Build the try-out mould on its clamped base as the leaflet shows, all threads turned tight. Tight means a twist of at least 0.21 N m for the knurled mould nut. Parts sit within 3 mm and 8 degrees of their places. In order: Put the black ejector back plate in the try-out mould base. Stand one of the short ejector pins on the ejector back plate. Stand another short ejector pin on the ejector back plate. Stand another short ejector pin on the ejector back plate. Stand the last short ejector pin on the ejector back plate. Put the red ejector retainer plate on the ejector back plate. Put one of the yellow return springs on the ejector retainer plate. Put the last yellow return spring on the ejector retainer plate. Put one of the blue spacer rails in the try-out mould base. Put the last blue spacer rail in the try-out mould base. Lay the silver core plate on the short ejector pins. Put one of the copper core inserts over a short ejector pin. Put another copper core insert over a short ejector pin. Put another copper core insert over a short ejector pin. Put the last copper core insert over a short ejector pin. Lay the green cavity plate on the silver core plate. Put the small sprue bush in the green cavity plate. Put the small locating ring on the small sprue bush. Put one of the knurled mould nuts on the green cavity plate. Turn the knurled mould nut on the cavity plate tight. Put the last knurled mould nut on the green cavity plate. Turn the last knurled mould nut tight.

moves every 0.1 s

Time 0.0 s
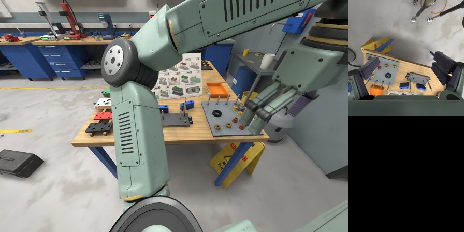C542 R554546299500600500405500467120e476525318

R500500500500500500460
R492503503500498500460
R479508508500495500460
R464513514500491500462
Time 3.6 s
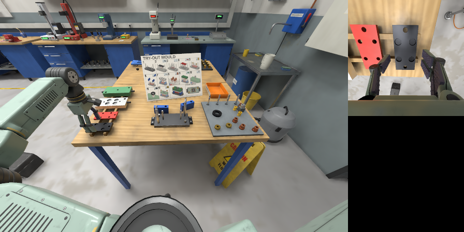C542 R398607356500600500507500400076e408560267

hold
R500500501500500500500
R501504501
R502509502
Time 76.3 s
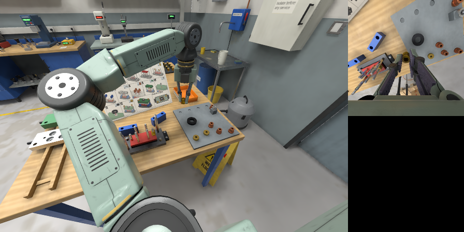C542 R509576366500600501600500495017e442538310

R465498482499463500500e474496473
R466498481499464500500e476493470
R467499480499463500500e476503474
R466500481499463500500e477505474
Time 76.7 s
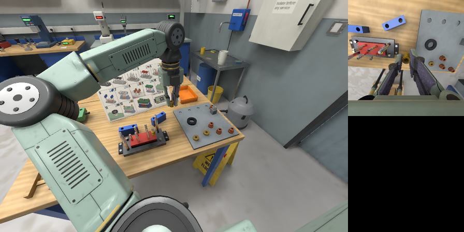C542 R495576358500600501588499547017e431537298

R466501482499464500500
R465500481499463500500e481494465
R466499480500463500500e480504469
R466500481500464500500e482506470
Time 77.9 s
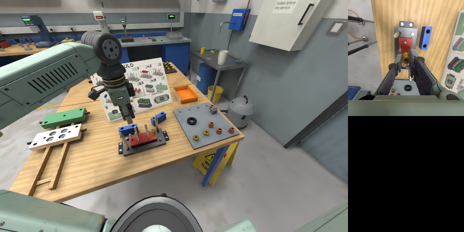C542 R454580335500600500457500590017e413539257

R488535493500487500500
R496532498500495500500
R500519500
R500507500
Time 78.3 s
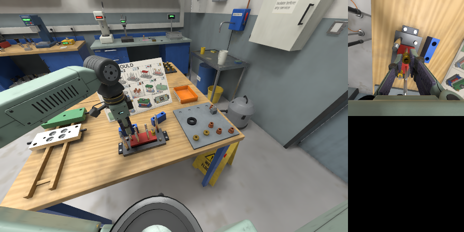C542 R451593333500600500446500584017e411543252

hold
hold
R499502500
R498505499500500501500
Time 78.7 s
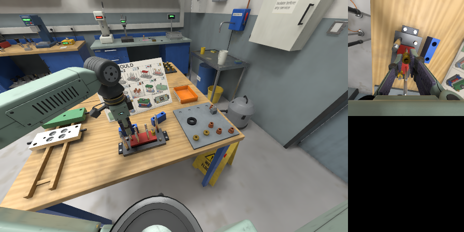C542 R451593333500600500446500584017e411543252

R498508499
R499510500
R500513500
R500517500
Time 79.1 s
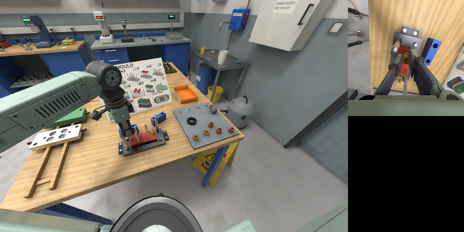C542 R450596333499600501446499584017e411544252

R500523500
R499522500e496512503
R498516499
R498511499
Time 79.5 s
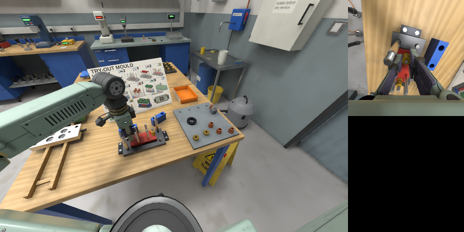C542 R450604333500600500446499584017e409548253

R499506500
hold
hold
hold
R499500499499500500510
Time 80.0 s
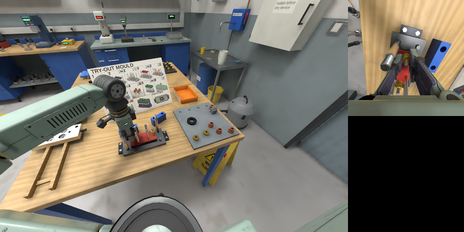C542 R450606333500600500446499584017e409549253

R499500499499500500506
hold
hold
R500494500
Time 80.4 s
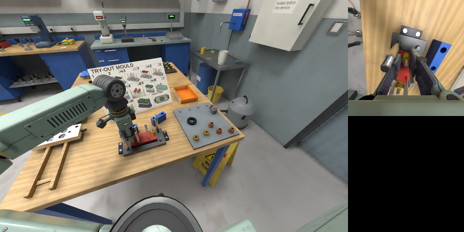C542 R450606333500600500446500584023e409549253

R500483501
R499469502500501500500
R499459505500502500500
R497458515501505500523
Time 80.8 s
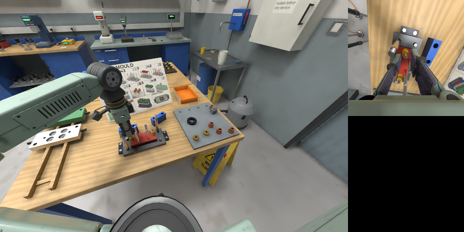C542 R450594334500600500447500585023e411544253

R495466529500509500500
R493484538500512500500
R493506541500513500500e502511538
R494523533500511500500
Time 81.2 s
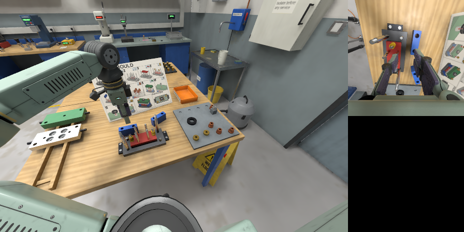C542 R448587347500600500460500592043e413542265

R496532522500507500500
R498533512501504500500
R500530505
R500521502
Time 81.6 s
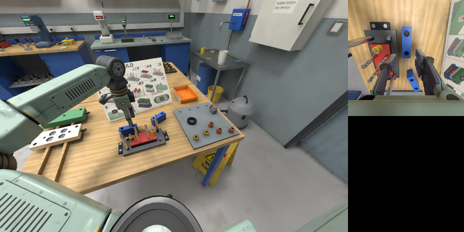C542 R447598354501600500467500594046e412549271

R500511500
R500503500
hold
hold
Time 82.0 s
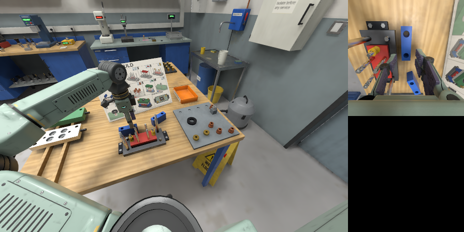C542 R447602354501600500467500594046e411550271

R499510500
R498519500
R498525500
R499522500500501500468
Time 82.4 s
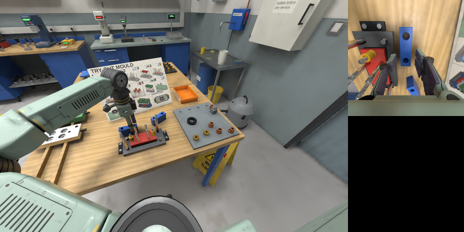C542 R446609354501600500467500594046e410553271

R500515500
hold
R500501500
hold
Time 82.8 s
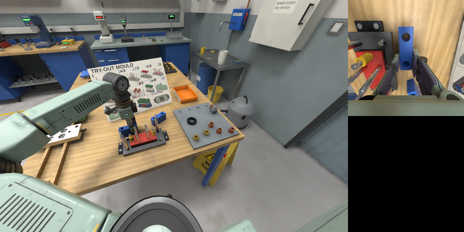C542 R446612354501600500468500595026e410555271

hold
hold
hold
R501487500
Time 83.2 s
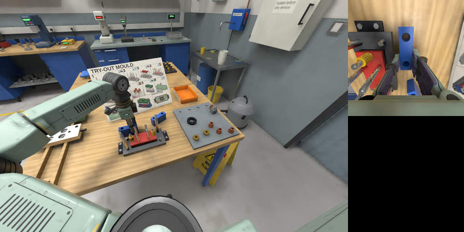C542 R446612354501600500468500595026e410555271

R502472499500502501500
R506457497500508501500e505484501
R512450495500514500500
R519450493500523500500
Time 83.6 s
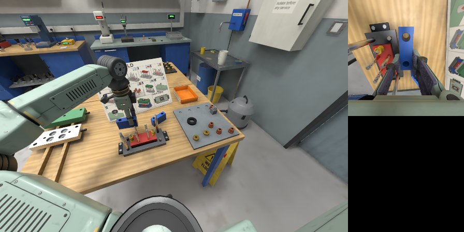C542 R449594352500600501482499598025e412549271

R524455490500530500500
R528464489499533500500
R529470488499535500500
R529478488500536501500
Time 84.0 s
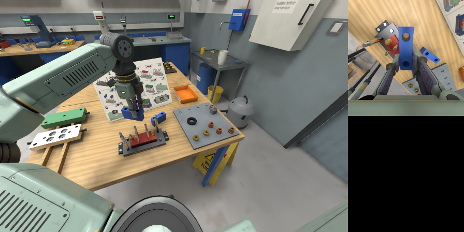C542 R461580348500600500529500596025e414544273

R529483488500536500500e503504514
R530485489500536500500e504506517
R529487489499535500500e505502515
R529489488500535500500e508490508
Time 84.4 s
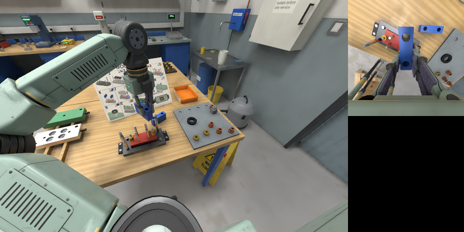C542 R473574343500600500573500568025e416545279

R528492488500534500500e507491508
R524499490500530500500
R520506493500525500500
R511507496500514500500
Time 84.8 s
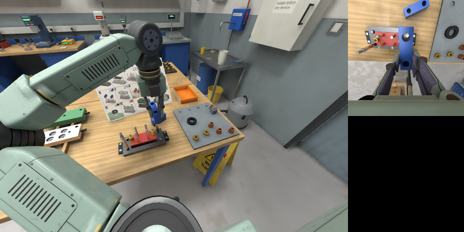C542 R482575339500600500594500534025e418545283

R504502498
hold
R500499500
hold
R500502500
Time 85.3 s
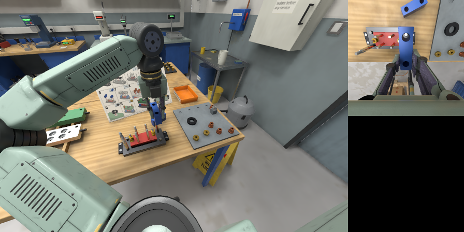C542 R483575339500600500594500533025e418546284

R500505501499500500500
R500507501
R500509501
R500512500
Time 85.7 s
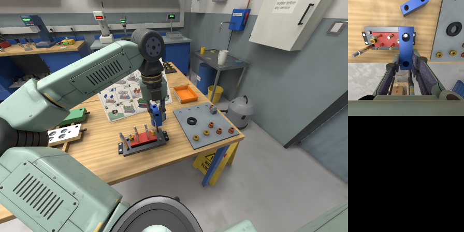C542 R483579339500600499594500533025e418547284

R500516500
R500518499
R500518500
R500518500e498500495
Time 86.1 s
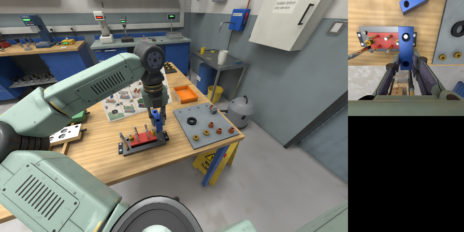C542 R483587339500600499594500533025e416550284

R500518500e499493491
R500518500e499495493
R500518500
R500518500
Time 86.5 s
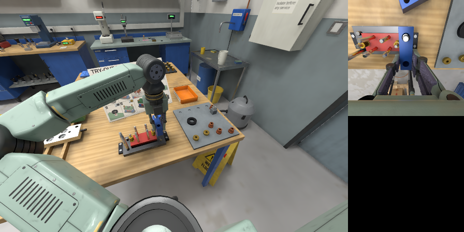C542 R483595339500600499594500533025e415550282

R500518500
R500517500
R500518501
R500518501
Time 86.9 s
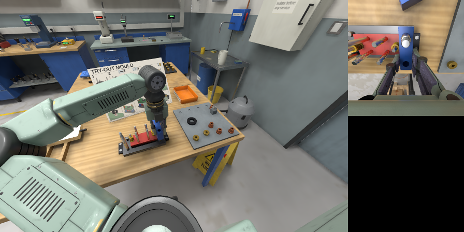C542 R483603339500600499594500533025e414553282

R500517500
R500514500
R500510500
R500504501
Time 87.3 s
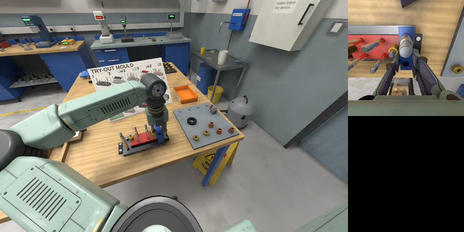C542 R483608339500600499594500533026e413556282

hold
hold
R500499500
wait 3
R500500500500500500510
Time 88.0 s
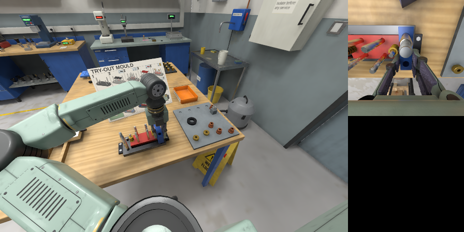C542 R483608339500600499594500533025e413556282

R500500500500500500507
hold
hold
R500495500
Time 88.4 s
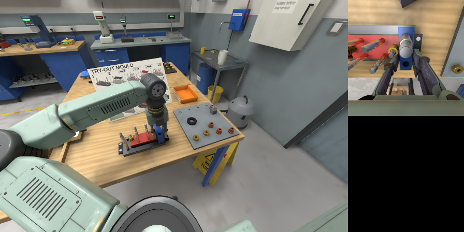C542 R483608339500600499594500533033e413556282

R500484500
R500470501500501500500
R499458503500502500500
R498453507500507500500
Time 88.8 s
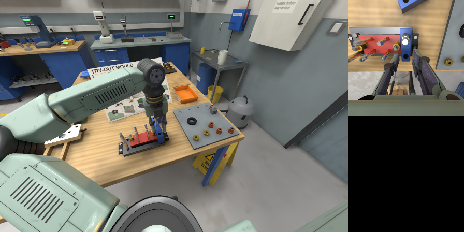C542 R482594340500600499595500531033e415551282

R496452515501516500500
R494458523501525500513
R492469530500532501500
R491482533500536501500e513495520
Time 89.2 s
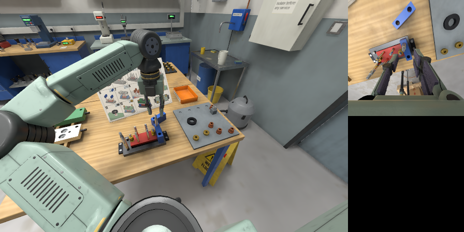C542 R480578350500600500600500494041e419547288

R491492534500537501500e511498518
R491501534501536500500e509502517
R491513534501536500500e508504516
R491523531501533501500e505510514
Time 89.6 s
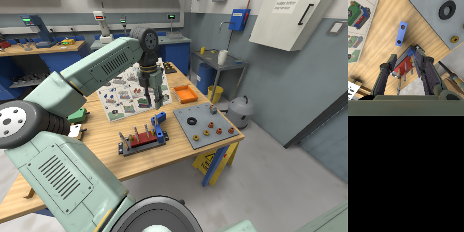C542 R476580364501600500584499446046e423547295

R493531524501526501500
R496535516501518500500e498517508
R497536510500510500500e497507500
R498533505500505500500e497503497
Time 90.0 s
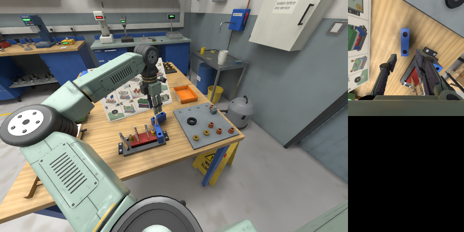C542 R474594370500600499570499429046e423552298

R499530502501503500500
R500524501
R500513500
hold
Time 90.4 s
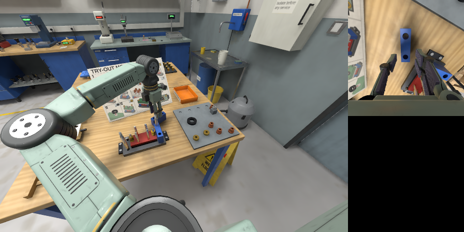C542 R474602370501600500569500427046e422555297

R500500500
hold
hold
R499509500
R498519499
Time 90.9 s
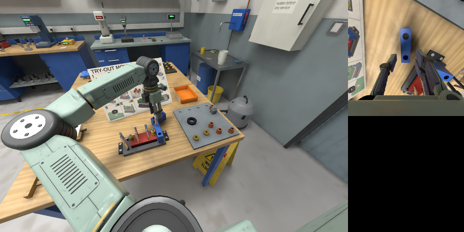C542 R474604370501600501569500427046e422556297

R498525499
R499523500500500500468
R500515500
R500507500
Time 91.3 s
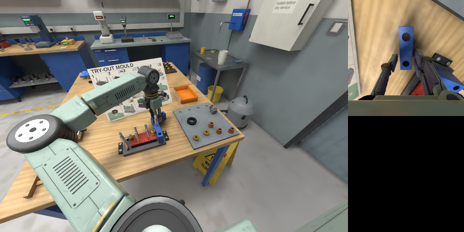C542 R474612370500600500569500427038e420560297

hold
hold
hold
hold
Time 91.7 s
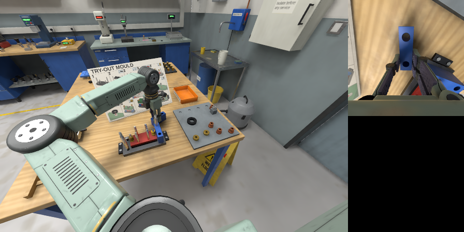C542 R474612370500600500569500427026e420560297

hold
R500487500
R500473500
R500457500
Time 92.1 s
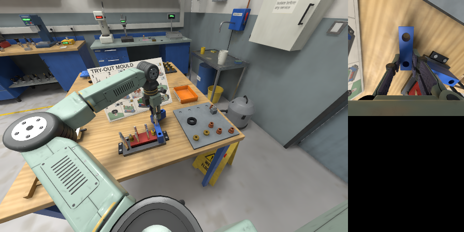C542 R474605370500600500569500427026e421558297

R499450499
R498448497500504500500
R495449494500510501500
R490453489500520501500
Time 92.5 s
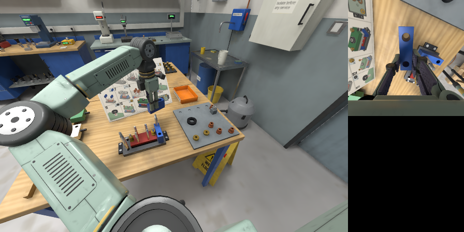C542 R472585368500600501562501421025e423548296

R485457484500528500500
R481468480500533500500
R480479480499534500500e491493480
R481488480499535500500e490496479
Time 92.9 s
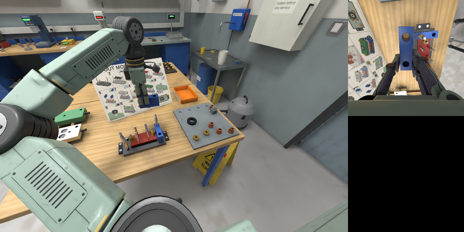C542 R465573360500600500519500402025e421545289

R481491479500535500500e490495477
R481495479500536500500e489498475
R481496480500535500500e491495474
R481498480500535501500e492497475
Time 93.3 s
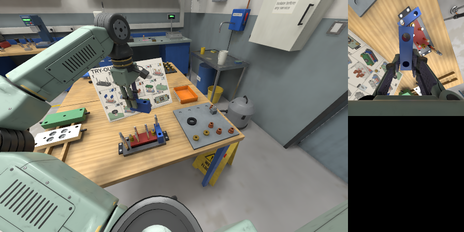C542 R457571352500600501469501405025e417544279

R481497479500535501500e492498474
R481498479499535500500e492500476
R481499480499535500500e493499475
R481502479499536500500e493502474
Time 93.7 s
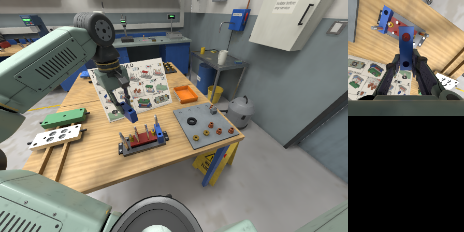C542 R449571343500600501427500432025e413544269

R481504480500535500500e494503474
R484510482500530500500e494504476
R488513487499523500500e494507482
R494510493499513500500
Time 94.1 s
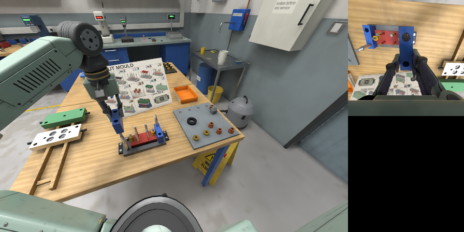C542 R443575337500600500406500465025e411545259

R497504497
hold
R500499500500500500500
hold
R501502500499500500500
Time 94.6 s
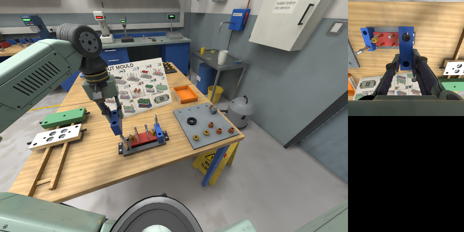C542 R443576336500600500406500467025e410547258

R501505500498500500500
R501507500
R500509500
R500513499e500499494
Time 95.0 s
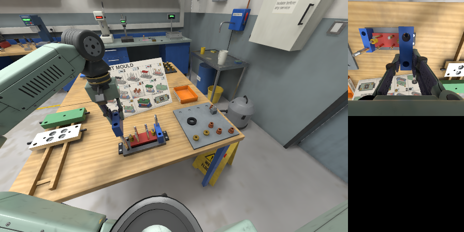C542 R443579337500600499406500467025e410548259

R500516499e502492490
R500517500e500497492
R500517500e498504496
R500519499e497507497
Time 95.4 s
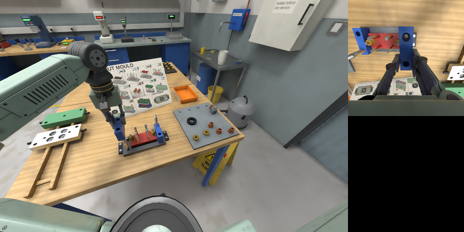C542 R443586337500600499406500467025e410547256

R500518499
R500518500
R500519500
R500518500
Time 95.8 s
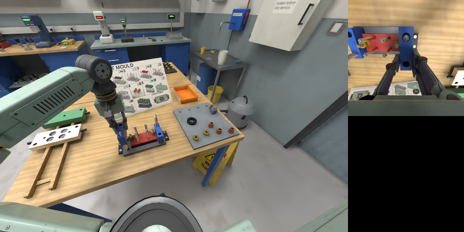C542 R443594337500600499406500467025e409551255

R500518499
R500518499
R500518499
R501517500
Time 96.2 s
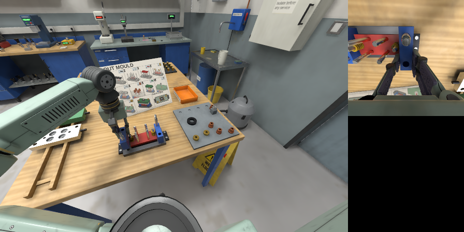C542 R443602336500600499406500467025e407554255

R501517500
R500514499
R500510499
hold
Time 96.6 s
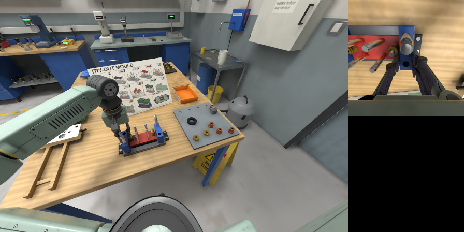C542 R443608337500600499406500467025e407557255

hold
hold
R500499500500500500500
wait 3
R500500500500500500510
R500500500500500500507
hold
